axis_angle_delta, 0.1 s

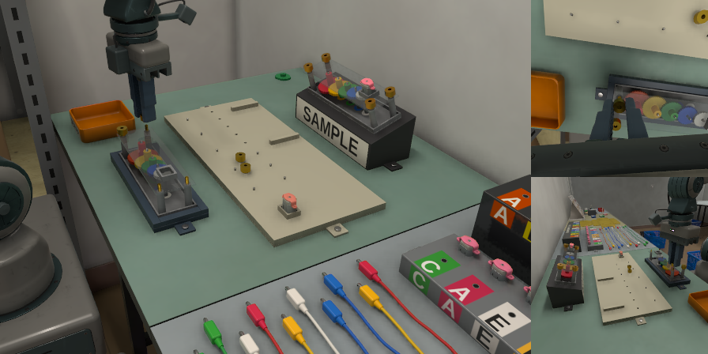R 324 88 907, 0 0 -100, 23 -97 0, 15. Camera 112 -695 1275, 41 74 -53, 88 -48 1

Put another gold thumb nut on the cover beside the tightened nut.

position: 0.0 0.0 -0.7; gripper: 0.9
